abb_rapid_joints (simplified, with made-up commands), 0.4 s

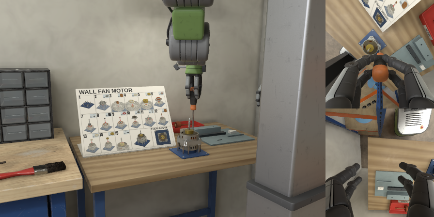R joints 46 -12 76 48 60 -147 -74, 380 -508 206, 0 1 -100, 5 100 1, 90, tips 18 -53 146, 18 53 147, -18 53 147, -18 -53 147. L joints -40 41 31 37 127 139 -63, 526 -179 243, -1 0 -100, 64 -76 0, 7, tips 19 12 146, 18 -11 146, -18 -10 146, -18 12 146. Torso joints 846. Base. Camera -458 600 423, 83 -52 -19, -53 -85 1
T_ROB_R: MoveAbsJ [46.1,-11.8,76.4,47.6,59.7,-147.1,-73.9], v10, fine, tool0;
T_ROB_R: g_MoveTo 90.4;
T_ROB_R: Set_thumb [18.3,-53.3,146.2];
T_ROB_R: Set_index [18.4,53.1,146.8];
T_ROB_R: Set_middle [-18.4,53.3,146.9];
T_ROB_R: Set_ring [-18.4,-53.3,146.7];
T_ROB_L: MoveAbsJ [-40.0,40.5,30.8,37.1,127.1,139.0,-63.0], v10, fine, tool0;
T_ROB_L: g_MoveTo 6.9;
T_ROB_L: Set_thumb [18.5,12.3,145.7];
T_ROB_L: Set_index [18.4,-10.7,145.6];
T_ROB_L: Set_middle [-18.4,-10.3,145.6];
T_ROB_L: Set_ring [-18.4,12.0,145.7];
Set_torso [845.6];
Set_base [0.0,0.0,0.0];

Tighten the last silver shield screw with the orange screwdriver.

T_ROB_R: g_MoveTo 91.2;
T_ROB_R: Set_thumb [18.8,-53.0,146.2];
T_ROB_R: Set_index [18.4,53.3,146.7];
T_ROB_R: Set_middle [-18.4,54.2,146.7];
T_ROB_R: Set_ring [-18.4,-53.5,146.5];
T_ROB_L: MoveAbsJ [-40.1,43.4,22.4,44.8,123.5,143.4,-14.5], v100, fine, tool0;
T_ROB_L: g_MoveTo 0.0;
T_ROB_L: Set_thumb [16.7,2.2,141.5];
T_ROB_L: Set_index [23.4,6.3,137.6];
T_ROB_L: Set_middle [-13.4,6.1,138.2];
T_ROB_L: Set_ring [-13.4,-8.6,136.5];
Set_base [-0.2,0.1,0.0];
